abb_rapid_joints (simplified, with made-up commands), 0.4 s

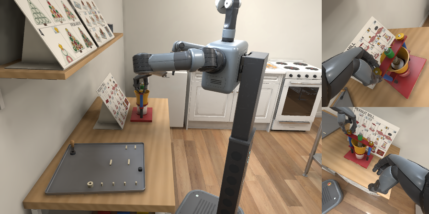R joints 24 72 -20 116 88 -73 13, 514 -255 273, -32 13 -94, 83 51 -21, 40, tips 17 18 124, 26 75 125, 6 75 124, -15 75 121. L joints 73 54 -88 118 38 -73 96, 562 54 228, 0 1 -100, -100 -6 0, 23, tips 17 -22 124, 25 -62 125, 6 -61 125, -13 -40 66. Torso joints 841. Base. Camera -257 1271 739, 44 -81 -40, -87 -49 3
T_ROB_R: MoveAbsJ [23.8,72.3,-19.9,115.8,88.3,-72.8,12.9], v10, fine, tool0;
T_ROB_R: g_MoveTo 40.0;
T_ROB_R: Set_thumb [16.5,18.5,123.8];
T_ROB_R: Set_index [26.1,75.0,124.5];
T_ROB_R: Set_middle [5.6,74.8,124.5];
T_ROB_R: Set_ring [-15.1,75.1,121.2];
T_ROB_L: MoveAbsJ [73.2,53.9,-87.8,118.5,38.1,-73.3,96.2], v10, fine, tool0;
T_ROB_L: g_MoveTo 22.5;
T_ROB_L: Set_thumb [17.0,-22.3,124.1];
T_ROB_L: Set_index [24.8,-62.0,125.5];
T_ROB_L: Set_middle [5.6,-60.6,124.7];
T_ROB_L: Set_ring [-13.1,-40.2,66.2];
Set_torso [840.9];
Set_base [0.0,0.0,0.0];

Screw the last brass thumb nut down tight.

T_ROB_R: g_MoveTo 39.9;
T_ROB_R: Set_thumb [16.6,18.2,123.9];
T_ROB_R: Set_index [26.0,75.5,124.7];
T_ROB_R: Set_middle [5.6,74.5,124.2];
T_ROB_R: Set_ring [-15.5,75.5,121.2];
T_ROB_L: MoveAbsJ [76.5,63.5,-91.6,117.6,52.1,-38.7,49.7], v100, fine, tool0;
T_ROB_L: g_MoveTo 5.7;
T_ROB_L: Set_thumb [18.0,-44.3,118.2];
T_ROB_L: Set_index [23.8,-46.9,121.5];
T_ROB_L: Set_middle [5.6,-52.1,121.1];
T_ROB_L: Set_ring [-13.2,-40.3,61.0];
Set_base [-0.1,0.0,0.0];
